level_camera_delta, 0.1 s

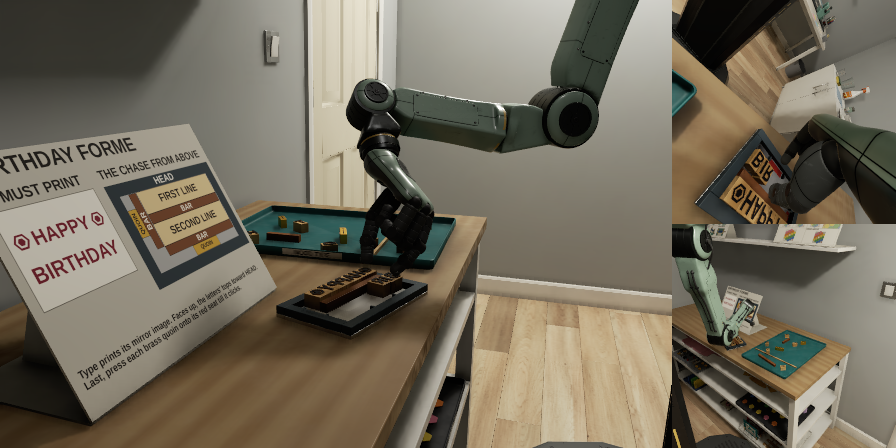R 73 285 907, -39 88 -29, 78 14 -62, 20, tips 19 29 149, 20 84 150, 8 53 80, -13 50 71. Base. Camera 349, 0 24 97, 100 0 0

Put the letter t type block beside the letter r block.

R496490512501513498499t501500500i500499500m500501503r500499506 B500500500
